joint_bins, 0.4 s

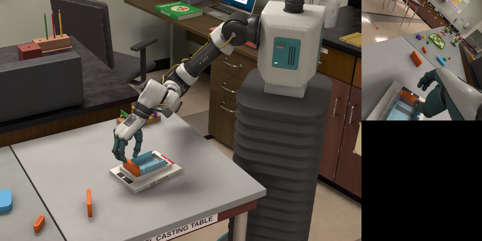R joints -1 43 119 16 -83 49, 431 -429 94, 4 -2 -100, 85 -53 4, 30, tips 15 25 124, 24 69 125, 7 69 125, -10 40 66, -21 39 60. Torso joints 381. Base. Camera 1820 201 1058, -83 -27 -48, -32 95 1

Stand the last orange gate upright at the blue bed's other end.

209 73 50 76 107 102 80 128 128 128 128 128 128 128 128 128 128 128 128 128 128 128 128 128 128 128
